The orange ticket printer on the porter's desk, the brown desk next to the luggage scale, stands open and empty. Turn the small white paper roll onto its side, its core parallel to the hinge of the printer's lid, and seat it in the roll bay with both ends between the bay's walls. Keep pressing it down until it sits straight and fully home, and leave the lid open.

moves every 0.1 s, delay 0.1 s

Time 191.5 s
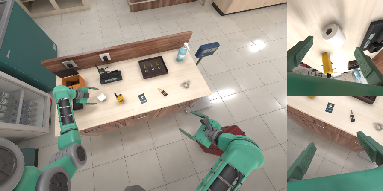C568 R559647276460577551560480578104e525617172 L408699331537589525514468594104e426626232

L505499501501512517500
L505500502501512517500
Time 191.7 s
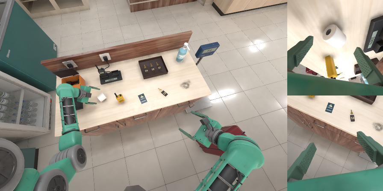C568 R559647276460577551560480578104e525617172 L409699331529593523526470592104e426626230

L505501500501512517500
L506501500501513517500
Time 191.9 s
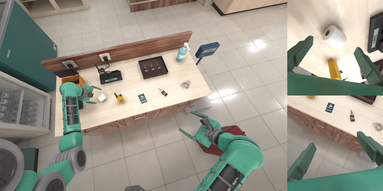C568 R559647276460577551560480578104e525617172 L410699331520596521536473589104e426626229

L505501500501513517500
L506502500501512516500
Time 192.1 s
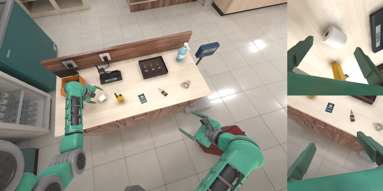C568 R559647276460577551560480578104e525617172 L411699331513597521544476586104e426626228

L506502500501512516500
L506502500501512516500
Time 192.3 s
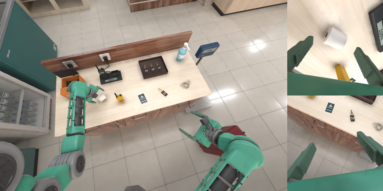C568 R559647276460577551560480578104e525617172 L412699331501598520556482581104e426626226

L505502499501512516500
L504502499501511515500
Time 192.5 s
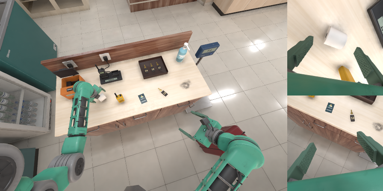C568 R559647276460577551560480578104e525617172 L413700332495598521562487577104e425626225

L504502499501510513500
L504502500501508511500
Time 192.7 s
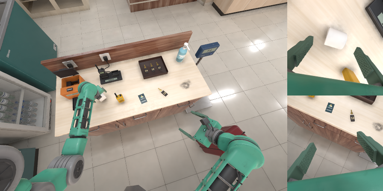C568 R559647276460577551560480578104e525617172 L414700331485596523570494571104e424627223

L503502499501506508500
L502501499500504506500
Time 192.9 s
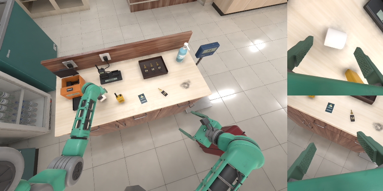C568 R559647276460577551560480578104e525617172 L415701331480595524573498568104e424627222

hold
hold
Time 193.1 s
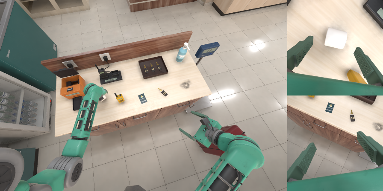C568 R559647276460577551560480578104e525617172 L415701331478595524574500567104e424627222

hold
hold
L497510503500500500477
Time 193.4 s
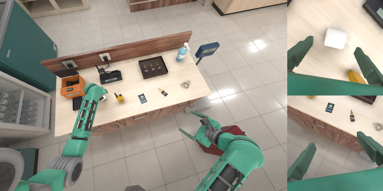C568 R559647276460577551560480578104e525617172 L415701331478595524574500567104e424627222

L495519505500500500463
L495522505
